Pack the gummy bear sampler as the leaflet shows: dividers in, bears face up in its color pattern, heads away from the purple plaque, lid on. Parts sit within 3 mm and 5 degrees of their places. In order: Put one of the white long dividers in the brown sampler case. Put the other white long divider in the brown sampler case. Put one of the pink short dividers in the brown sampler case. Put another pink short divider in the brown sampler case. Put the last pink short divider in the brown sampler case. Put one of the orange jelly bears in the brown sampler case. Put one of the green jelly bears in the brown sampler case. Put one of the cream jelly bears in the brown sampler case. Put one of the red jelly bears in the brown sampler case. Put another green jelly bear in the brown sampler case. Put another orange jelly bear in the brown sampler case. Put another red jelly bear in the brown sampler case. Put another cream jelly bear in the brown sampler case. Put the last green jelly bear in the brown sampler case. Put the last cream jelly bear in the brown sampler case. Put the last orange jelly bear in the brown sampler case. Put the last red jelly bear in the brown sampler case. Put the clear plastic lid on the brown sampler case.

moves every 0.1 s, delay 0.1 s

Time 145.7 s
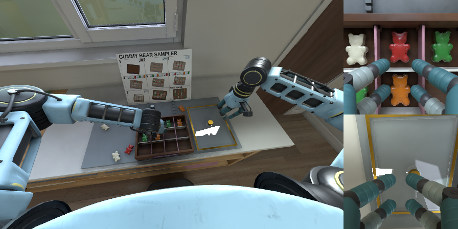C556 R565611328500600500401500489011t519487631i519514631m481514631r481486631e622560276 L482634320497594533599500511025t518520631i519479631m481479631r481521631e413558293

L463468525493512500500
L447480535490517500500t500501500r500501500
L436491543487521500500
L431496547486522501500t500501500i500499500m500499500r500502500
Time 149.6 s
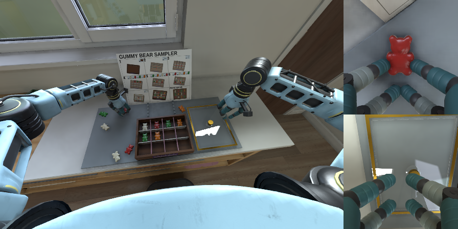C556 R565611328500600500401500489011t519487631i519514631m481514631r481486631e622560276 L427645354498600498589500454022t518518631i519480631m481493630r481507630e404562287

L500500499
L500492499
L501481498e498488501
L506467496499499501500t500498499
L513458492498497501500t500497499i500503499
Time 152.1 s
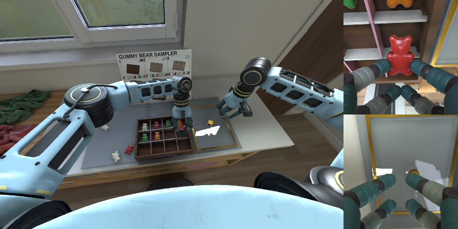C556 R565611328500600500401500489011t519487631i519514631m481514631r481486631e621560276 L515627314507587452600497509021t518518631i519481631m481493630r481507630e448562299

hold
hold
L499506500500499500500
L498512500
L498517500
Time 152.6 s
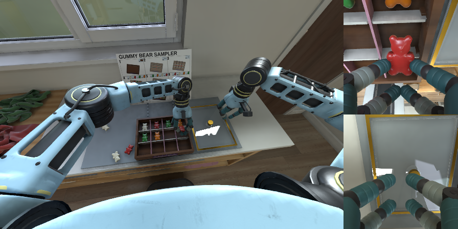C556 R565611328500600500401500489011t519487631i519514631m481514631r481486631e621560276 L516628314508587452599496510021t518518631i519481631m481493630r481507630e449562299

L498519499
L499518499
L499516499m500502499r500498499
L499511499t500499500i500501500m500501500r500499500
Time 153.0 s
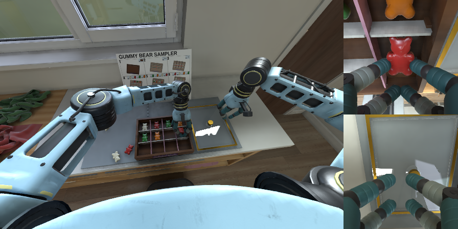C556 R565611328500600500401500489011t519487631i519514631m481514631r481486631e621560276 L515634314508587452599497511021t518518631i519481631m481493630r481507630e450565298

L499506499t500501500i500499500m500499500r500501500
Lt500503500i500497500m500497500r500503500
Lt500506500i500495500m500495500r500505500
Lt500505500i500495500m500495500r500505500
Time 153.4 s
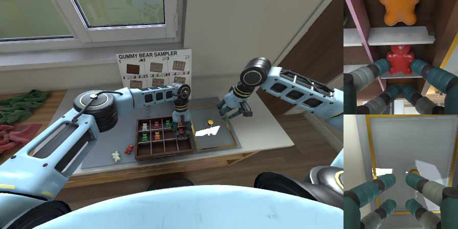C556 R565611328500600500401500489011t519487631i519514631m481514631r481486631e621560276 L515636314508587452599497510023t518519631i519480631m481492631r481508631e451567298

Lt500505500i500498500
L500500499t500505501i500498500
Lt500505501
Lt500506501i500497500
Lt500507501
hold
Lt500508501i500496501
hold
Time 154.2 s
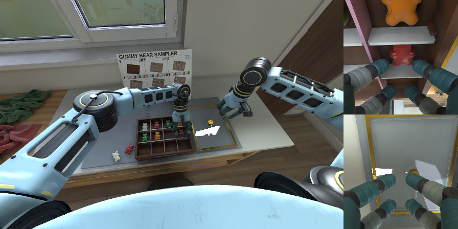C556 R565611328500600500401500489011t519487631i519514631m481514631r481486631e622560276 L515636315508587452599497511027t518521630i519479630m481487631r481513631e451567298

hold
L501490499t500509502i500495502
L499480498i500494502
L491467496502498500500t501509502
L478461493504496500500i500502500m500493500r500507500
L457467489507492501500t500498499i500504499m500492500r500508500
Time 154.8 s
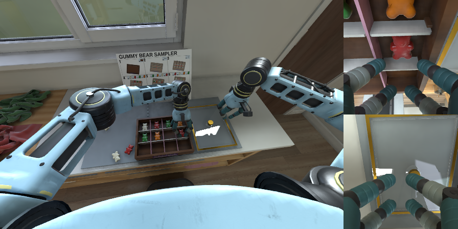C556 R565611328500600500401500489011t519487631i519514631m481514631r481486631e621560275 L515632314508588452599497511039t518529632i519474632m481487631r481513631e448564299

L438478484510489502500t500492499m500492500r500508500
L425489480512487503500e413473484
L420495478513486504500
L419497477513485505500t500498500
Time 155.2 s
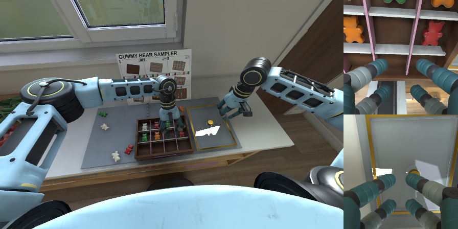C556 R565611328500600500401500489011t519487631i519514631m481514631r481486631e621560276 L499624311511592463598496521031t519524631i519477631m481479631r481521631e426556298

L419498476512485506500m500499500r500501500
L419499476512485506500
L419499476512485507500m500499500
L419499477512485508500
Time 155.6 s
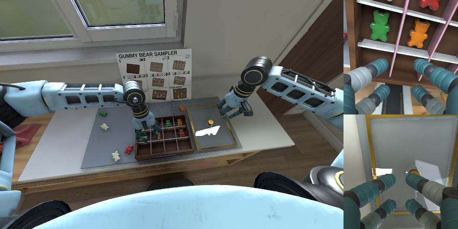C556 R565610328500600500401500489011t519487631i519514631m481514631r481486631e622560276 L474623305511597479593497536029t519522631i519477631m481478631r481522631e401549286

L419499477512485508500
L421502478511485509500e453500424
L425506479510485509500t500501500i500499500m500499500r500501500
L436519481508488508500
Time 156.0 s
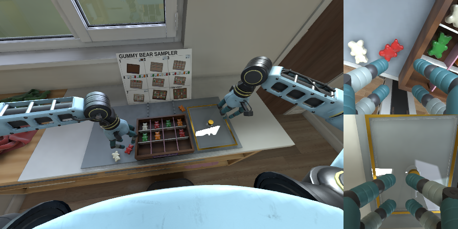C556 R565610328500600500401500489011t519487631i519514631m481514631r481486631e622560276 L449623299506600494586498551029t519522631i519478631m481478631r481522631e383548264

L451530485506491507500
L468535490504494505500
L482532494
L492522497
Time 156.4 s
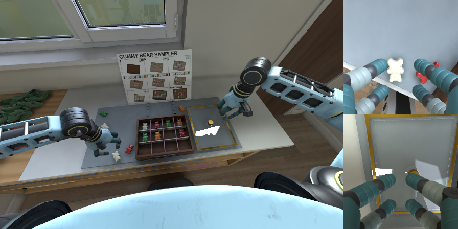C556 R565611328500600500401500489011t519487631i519514631m481514631r481486631e622560276 L433629295500600501580499559030t519523631i519477631m481477631r481523631e376552247

L497512498
hold
hold
hold
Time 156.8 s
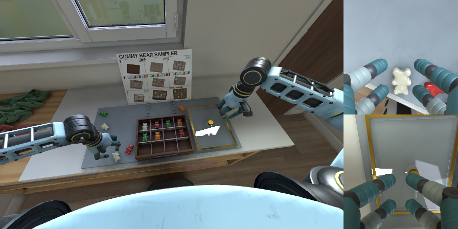C556 R565611328500600500401500489011t519487631i519514631m481514631r481486631e622560276 L430636294498600503579500561030t519523631i519477631m481477631r481523631e376553247

hold
L500507500
L501515500500502501500
L501520500
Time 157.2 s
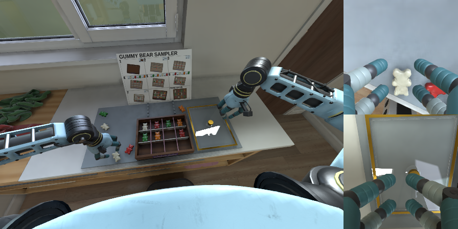C556 R565611328500600500401500489011t519487631i519514631m481514631r481486631e622560276 L430637294498600503579500561030t519523631i519477631m481477631r481523631e376554247

L501520500
L501516500
L500512499t500495500i500505500m500504500r500496500
L500508499
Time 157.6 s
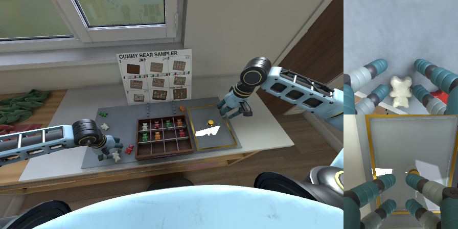C556 R565611328500600500401500489011t519487631i519514631m481514631r481486631e622560276 L430643294497600502580501560030t519523631i519477631m481477631r481523631e377555250

Lt500495500m500504500r500496500
Lt500495500i500505500m500504500r500496500
Lt500495500i500505500m500504500
Lt500495500m500505500r500496500
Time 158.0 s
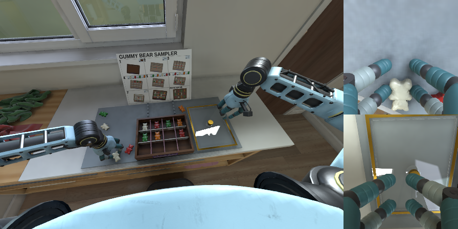C556 R565611328500600500401500489011t519487631i519514631m481514631r481486631e622560276 L430645294498600503580500560018t519517631i519482631m481480631r481520631e377555251

Lt500495500i500505500
Lt500495500i500505500m500505500r500495500
Lt500495500m500506500
Lt500494500i500505500m500502500r500499500
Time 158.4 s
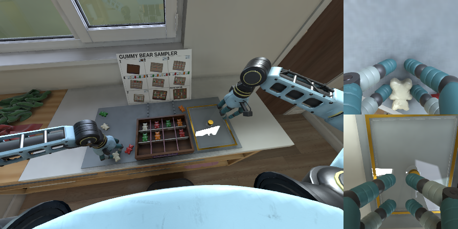C556 R565611328500600500401500489011t519487631i519514631m481514631r481486631e622560276 L430644294498600502580500560008t519511631i519487631m481481632r481521631e377555251

Lt500494499i500505500
L500503499501500500500t500496500
Li500505500
Lt500498499i500504498m500506498r500495499
hold
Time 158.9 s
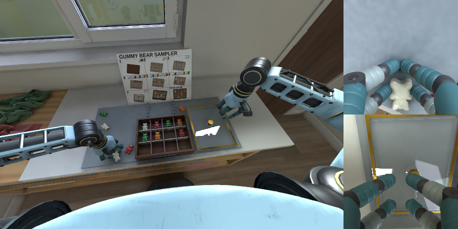C556 R565611328500600500401500489011t519487631i519514631m481514631r481486631e622560276 L430644294498600502580500560000t519505632i519492632m481481632r481520631e377555251

Lt500496498i500504497m500508498r500494498
L499501499i500504499
L499493499i500504499r500494499
L501481499500499500500t500497499m500506499
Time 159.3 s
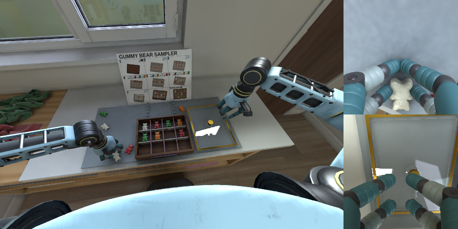C556 R565611328500600500401500489011t519487631i519514631m481514631r481486631e622560276 L430644294498600503580500560000t519505631i519492631m481483631r481519631e377555251

L505466500500494500500
L510456501500486500500
L519459503500473500500
L528469506500461500500
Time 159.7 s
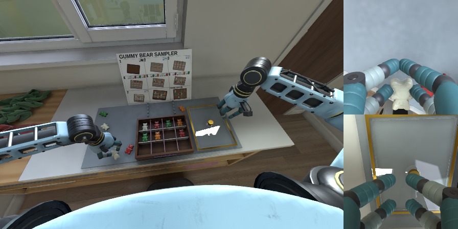C556 R565610328500600500401500489011t519487631i519514631m481514631r481486631e622560276 L432635295498600503575500566000t519505631i519492631m481483631r481519631e377554249

L535482508500452500500
L539491509500447500500
L541496509500444500500
L541498509500443500500
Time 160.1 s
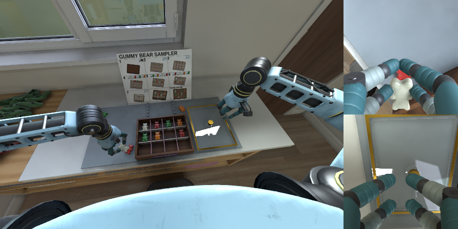C556 R565611328500600500401500489011t519487631i519514631m481514631r481486631e622560276 L443629297496600501534500594000t519505631i519492631m481483631r481519631e380552258

L542499508500443499500e527504543
L541500508500443499500e529504540
L541500509501442499500
L541499509501442499500
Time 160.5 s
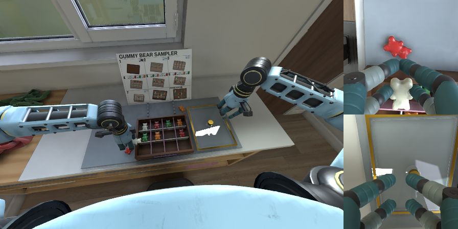C556 R565610328500600500401500489011t519487631i519514631m481514631r481486631e622560276 L454628300496600499480500598000t519505631i519492631m481483631r481519631e388553272

L541499509501442499500
L541499509500443499500
L541500508500443499500e531509526
L539500508500445500500e531506524
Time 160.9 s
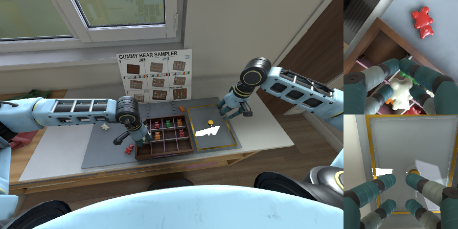C556 R565611328500600500401500489011t519487631i519514631m481514631r481486631e622560276 L468628303497600497422500562000t519505631i519492631m481483631r481519631e397556282

L532500506500455500500
L524499505500467500500
L517499503500477499500
L514499502499482499500
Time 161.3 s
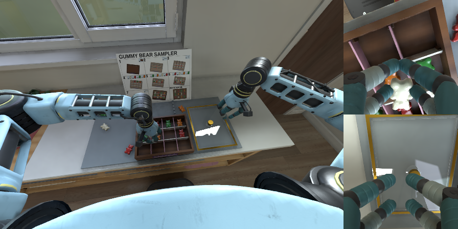C556 R565611328500600500401500489011t519487631i519514631m481514631r481486631e621560276 L478628306498600496402499520000t519505631i519492631m481483631r481519631e406558289

L513500502499484499500
L516500501499486499500e510520503
L516499502498486500500e513560493
L526500507489485500500e529571495
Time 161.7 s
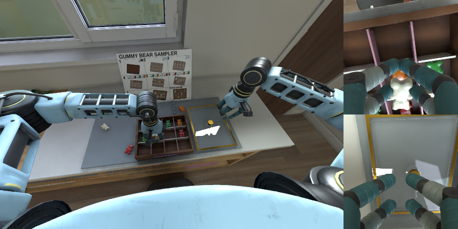C556 R565611328500600500401500489011t519487631i519514631m481514631r481486631e622560276 L483628307500600494400500502000t519505631i519492631m481483631r481519631e409560291

L538501513477485499500e550559503
L543502514472489498500
L541501511473494497500
L529500506481498497500
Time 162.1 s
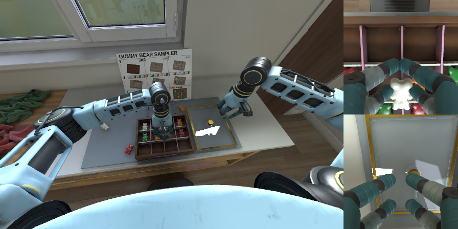C556 R565610328500600500401500489011t519487631i519514631m481514631r481486631e622560276 L494628310503596473401499488000t519505631i519492631m481483631r481519631e422578292

hold
hold
hold
hold
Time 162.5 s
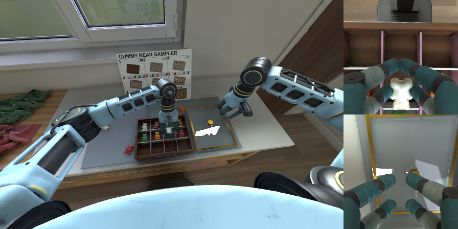C556 R565610328500600500401500489011t519487631i519514631m481514631r481486631e621560276 L500628311505592461401500487000t519505631i519492631m481483631r481519631e431579293

hold
L500506500
L500512500
L499517500
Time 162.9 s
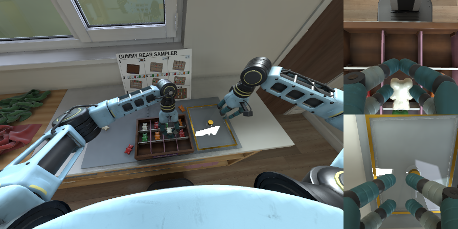C556 R565610328500600500401500489011t519487631i519514631m481514631r481486631e621560276 L500629311505592461401500487000t519505631i519492631m481483631r481519631e431579293

L499518499
L499518499
L499516499
L499512499t500502500i500500499m500503499r500497499
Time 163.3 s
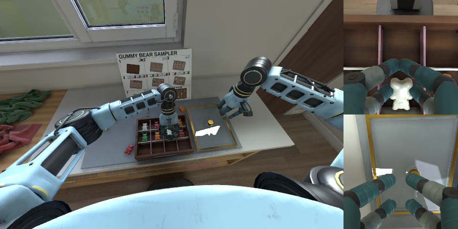C556 R565610328500600500401500489011t519487631i519514631m481514631r481486631e621560276 L500635311505592461401500487000t519505631i519492631m481483631r481519631e432581293

Lt500510500i500492499m500499499r500500499
Lt500516500i500487500m500496500r500502500
Lm500496500r500502500
Lm500496500r500502500
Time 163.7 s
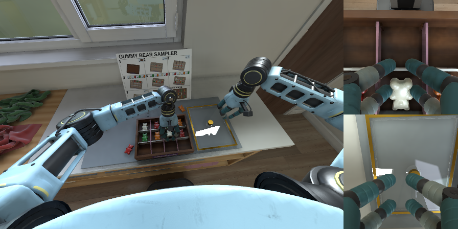C556 R565610328500600500401500489011t519487631i519514631m481514631r481486631e621560276 L500637311505592461401500487016t519516631i519484631m481481631r481520631e432582292

hold
hold
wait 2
L500490499m500497500
L498479500500501500500
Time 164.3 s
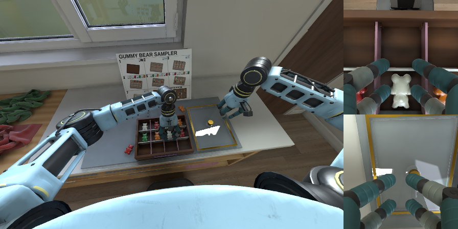C556 R565610328500600500401500489011t519487631i519514631m481514631r481486631e621560276 L500637311505592461401500487026t519521631i519479631m481480631r481521631e432582292

L490466503501506500500m500498500
L478461507502512500500m500501500e487475508
L458468515504522500500e477466508
L441480521505531500500e469462505
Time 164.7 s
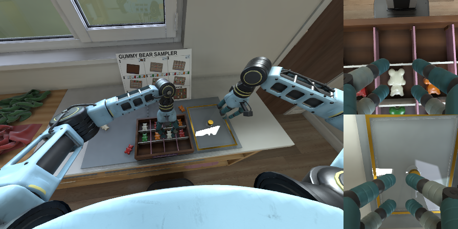C556 R565610328500600500401500489011t519487631i519514631m481514631r481486631e621560276 L498629312503592462400500492026t519521631i519479631m481477631r481521631e430578294

L429490526506537500500e464467499
L423495528507540499500t500501500
L421498528507542498500
L420499528507542497500
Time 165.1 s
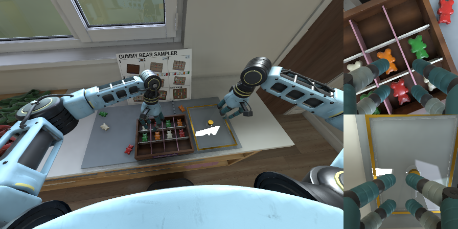C556 R565610328500600500401500489011t519487631i519514631m481514631r481486631e622560276 L475624321491595470405501532027t519522631i519479631m481479631r481521631e419568294

L420499528506542497500
L419499528506542497500
L419499529506542496500
L419500529506543495500i500499500m500499500
